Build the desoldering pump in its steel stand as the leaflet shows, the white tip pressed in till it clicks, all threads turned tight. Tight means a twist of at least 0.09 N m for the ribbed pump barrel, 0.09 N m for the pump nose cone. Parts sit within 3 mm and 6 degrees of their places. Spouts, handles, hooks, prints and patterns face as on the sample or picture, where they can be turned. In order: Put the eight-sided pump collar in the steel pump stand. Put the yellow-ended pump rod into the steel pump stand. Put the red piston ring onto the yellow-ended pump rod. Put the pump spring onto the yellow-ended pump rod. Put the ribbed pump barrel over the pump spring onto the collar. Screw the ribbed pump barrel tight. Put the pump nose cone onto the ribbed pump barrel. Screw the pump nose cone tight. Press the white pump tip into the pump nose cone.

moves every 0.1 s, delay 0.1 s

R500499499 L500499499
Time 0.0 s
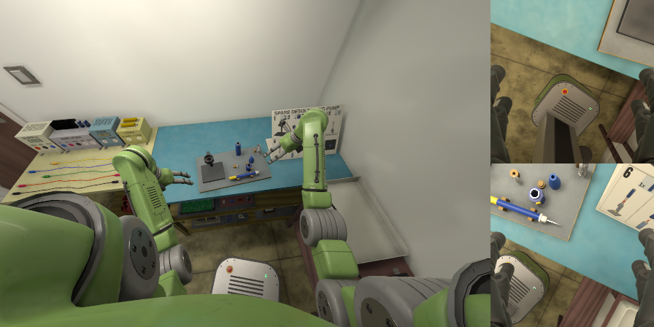C555 R540641369480593532582498557126t518426647i518574647m482574647r482426647e551614278 L423654329505598517588487546126t518574647i518426647m482426647r482574647e451623255

hold
Re500499501 Le499505502
hold
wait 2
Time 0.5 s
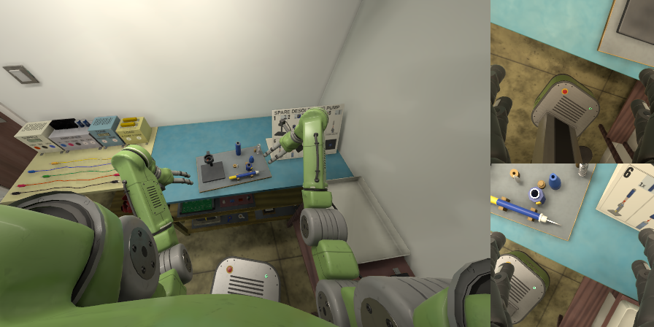C555 R540641369480593532582498557126t518426647i518574647m482574647r482426647e551613278 L423653329505598517588487546126t518574647i518426647m482426647r482574647e450624255

hold
B501500502
B507498511
B516496526
B525494542
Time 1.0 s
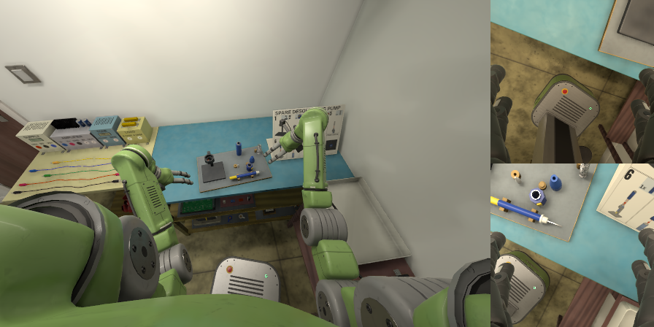C555 R540640369480593532582498557126t518426647i518574647m482574647r482426647e551613279 L424653330505598518588487546126t518574647i518426647m482426647r482574647e451624256

B533492555
B538491563
B541491568
B541491568
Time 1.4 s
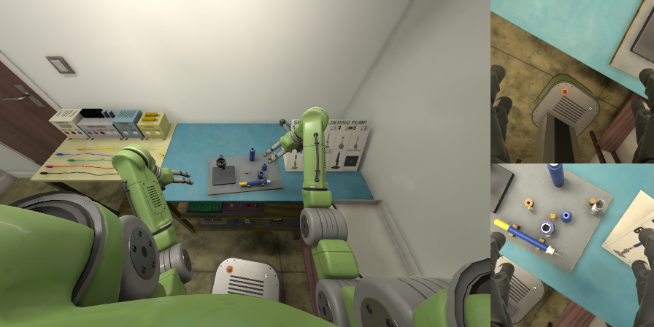C555 R540640369480593532582498557126t518426647i518574647m482574647r482426647e551613279 L423653330505598517588487546126t518574647i518426647m482426647r482574647e450624256

B538492563
B533493555
B526494544
B516496529
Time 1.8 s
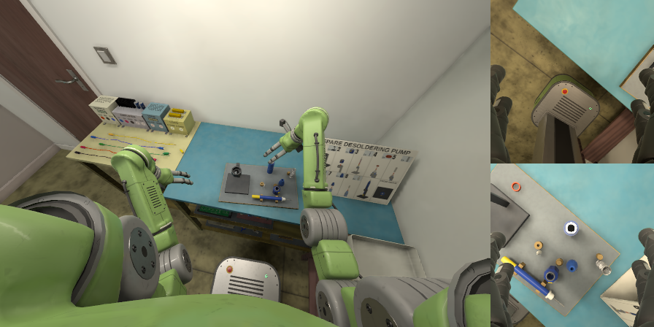C555 R540641368480593531582499557126t518426647i518574647m482574647r482426647e550613277 L423653329505598517588488546126t518574647i518426647m482426647r482574647e450624254

B507499512
hold
R500498496
hold
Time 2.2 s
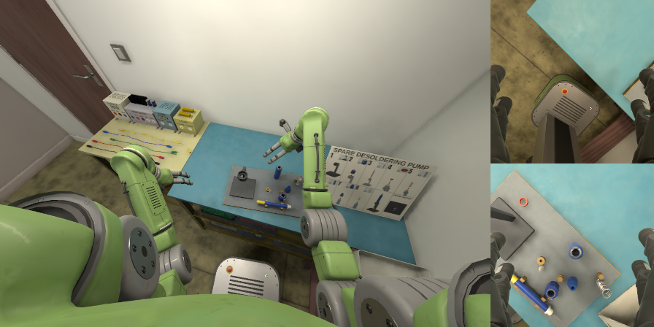C555 R540640368480593532582498557126t518426647i518574647m482574647r482426647e551613277 L423653328505598517588487546126t518574647i518426647m482426647r482574647e450624254

hold
hold
hold
hold
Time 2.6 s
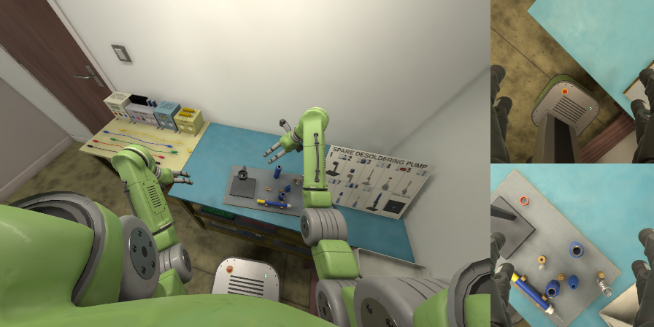C555 R540641369480593532582498557126t518426647i518574647m482574647r482426647e551613278 L423653330505598517588487546126t518574647i518426647m482426647r482574647e450624256

hold
hold
R501502496500502500500t500502500i500498500m500498500r500502500
R501505495500504500500t500508500i500492500m500492500r500508500
